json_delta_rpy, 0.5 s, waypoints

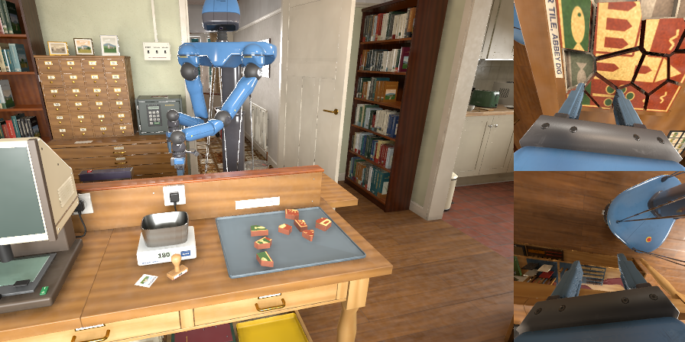R 270 -250 95, 0 0 -100, -76 65 0, 65. L 610 -20 49, 0 0 -100, 91 42 0, 53. Base. Camera 1969 801 642, -90 -27 -34, -28 96 0

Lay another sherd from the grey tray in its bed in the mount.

{"right": {"position": {"x": -0.1, "y": 0.0, "z": 0.0}}, "left": {"position": {"x": 0.2, "y": -0.1, "z": -0.5}, "grip": 0.73}, "base": {"forward": -0.1, "left": 0.0, "turn_left": 0.0}}
